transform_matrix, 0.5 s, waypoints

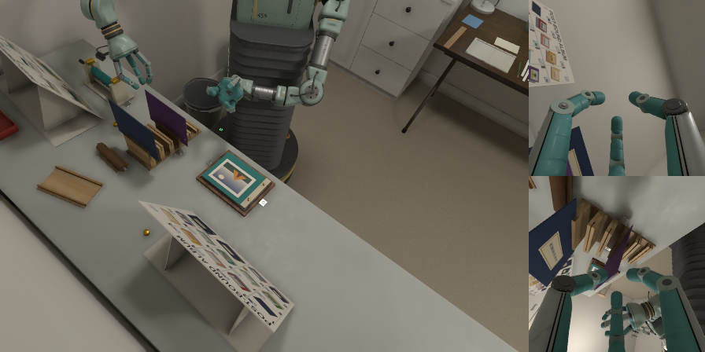R 405 -429 195, 36 46 -81, -79 61 -1, 33, tips 0 -23 147, 21 12 147, -22 12 146. L 489 -155 251, 81 -15 57, -40 56 72, 39, tips 0 28 146, 24 -14 146, -24 -14 147. Base. Camera 1270 -103 968, -56 9 -82, -2 99 12
right matrix: -0.489 -0.793 0.362 0.405 -0.645 0.609 0.462 -0.429 -0.587 -0.008 -0.809 0.195; gripper: 0.033; thumb: 0.000 -0.023 0.147; index: 0.021 0.012 0.147; middle: -0.022 0.012 0.146
left matrix: 0.424 -0.404 0.810 0.489 0.814 0.562 -0.145 -0.155 -0.397 0.721 0.568 0.251; gripper: 0.039; thumb: 0.000 0.028 0.146; index: 0.024 -0.014 0.146; middle: -0.024 -0.014 0.147
base: 0.000 0.000 0.000

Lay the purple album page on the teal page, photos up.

right matrix: -0.489 -0.794 0.362 0.418 -0.645 0.608 0.462 -0.412 -0.587 -0.008 -0.809 0.165; gripper: 0.017; thumb: 0.000 -0.014 0.147; index: 0.014 0.007 0.147; middle: -0.016 0.009 0.146
left matrix: 0.424 -0.404 0.810 0.489 0.814 0.562 -0.145 -0.155 -0.397 0.721 0.567 0.251; gripper: 0.040
